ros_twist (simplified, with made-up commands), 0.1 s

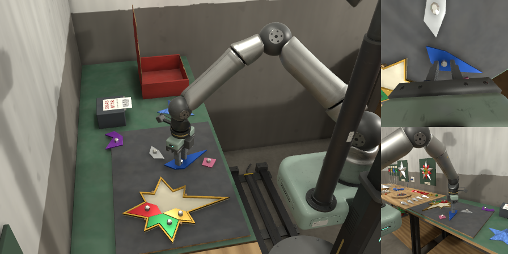R 242 523 33, 0 0 -100, 74 -67 0, 29. Base. Camera -705 670 960, 76 -15 -63, -18 -98 1

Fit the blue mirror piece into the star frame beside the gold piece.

twist: {linear: {x: 0.008, y: -0.001, z: -0.012}, angular: {x: 0.00, y: 0.00, z: 0.00}}
gripper: {position: 0.029}
cmd_vel: {linear: {x: 0.000, y: 0.000}, angular: {z: 0.00}}
